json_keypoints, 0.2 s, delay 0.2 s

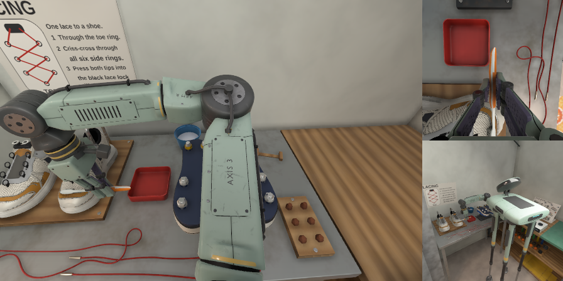R 515 323 92, 4 -19 -98, -99 -17 -1, 11. Base. Head 6 40. Camera 240 9 518, 76 8 -64, 10 -99 0
{"arm": {"points": [509.2, 345.7, 209.8, 529.9, 325.7, 92.3, 499.3, 320.4, 91.9]}, "base": [0.0, 0.0, 0.000], "head": [0.100, 0.699]}

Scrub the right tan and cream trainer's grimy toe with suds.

{"arm": {"points": [508.6, 345.7, 209.0, 523.3, 325.2, 91.3, 503.5, 322.2, 91.0]}, "head": [0.100, 0.696]}
